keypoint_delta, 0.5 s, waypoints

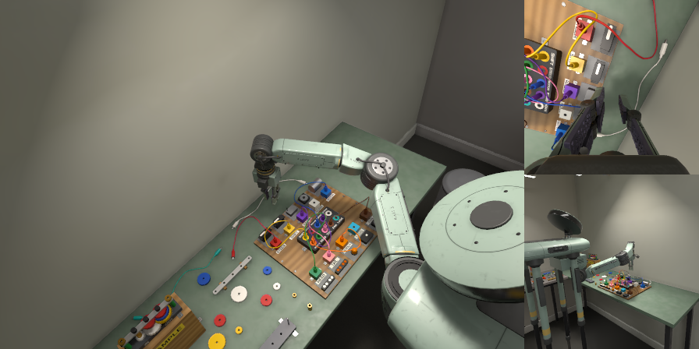R -104 994 799, -1 100 1, -91 -1 41, 24. Base. Camera 1129, -10 73 67, 99 14 0

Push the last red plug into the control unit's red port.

R465484450497501538501501460 B500500500
